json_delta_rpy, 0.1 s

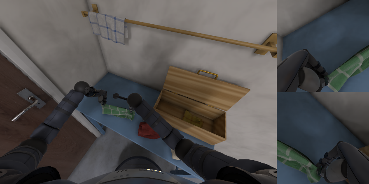R 464 46 91, -20 18 -96, 95 -21 -24, 0, tips 14 36 125, 22 49 125, 4 51 125, -12 47 122, -27 49 110. L 518 237 89, -27 -5 -96, -92 31 24, 0, tips 15 -33 124, 18 -48 125, 4 -44 124, -13 -47 122, -28 -49 109. Base. Head 0 52. Camera 125 0 720, 61 0 -79, 0 -100 0

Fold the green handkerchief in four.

{"right": {"position": {"x": 8.0, "y": -2.6, "z": -5.3}, "rotation": {"roll": 0.2, "pitch": 0.9, "yaw": 0.0}}, "left": {"position": {"x": 8.0, "y": -2.6, "z": -5.3}, "rotation": {"roll": 0.5, "pitch": 1.0, "yaw": 0.0}}}
